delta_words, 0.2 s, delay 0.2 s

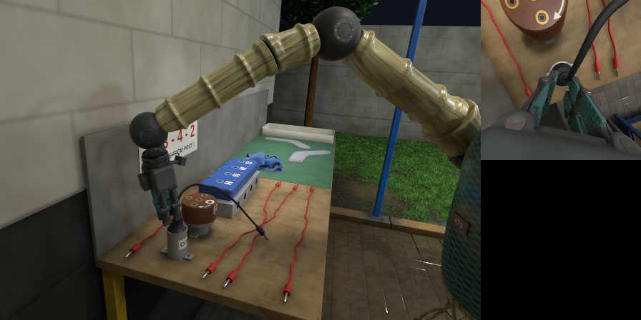R -168 382 699, 15 98 12, 58 1 -82, 23. Camera 520, 2 31 95, 100 -5 0

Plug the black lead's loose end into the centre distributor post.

R left 18 up 34 near 14 open 3
